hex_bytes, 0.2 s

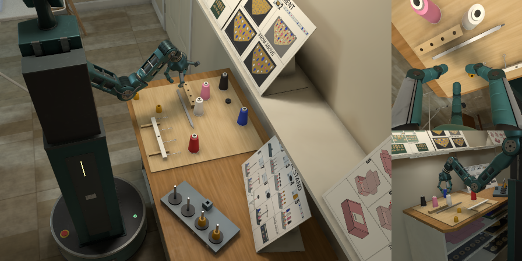R -39 1274 1485, 0 100 1, -61 1 -79, 41, tips 0 -29 152, 25 14 152, -25 15 152. Base. Camera 1440, 3 74 67, 100 -4 0

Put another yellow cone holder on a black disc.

7CC87985F8007FE7B9B87800800800800800800800800800800800800
